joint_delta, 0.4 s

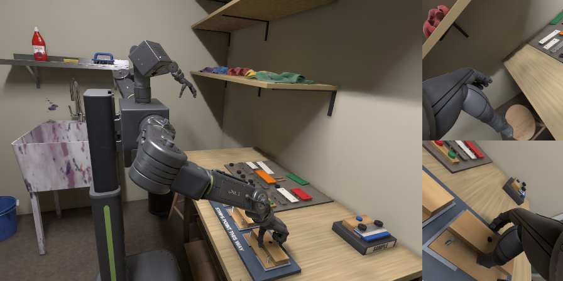R joints 60 107 -89 116 65 -27 29, 368 -492 42, -1 -1 -100, 100 -7 -1, 57, tips 13 5 105, 20 73 105, 6 75 105, -8 34 50, -18 33 46. L joints 39 119 -17 110 115 -68 10, 378 448 373, 0 0 -100, -100 0 0, 81, tips 13 10 103, 18 -89 104, 3 -90 105, -11 -90 102, -24 -88 86. Torso joints 672. Base. Camera -57 -939 559, 39 87 -31, 92 -39 6

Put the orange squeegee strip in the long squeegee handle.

R505515537521535463481502t500498500i500503500m500501500r500500505l500500502 B500500500
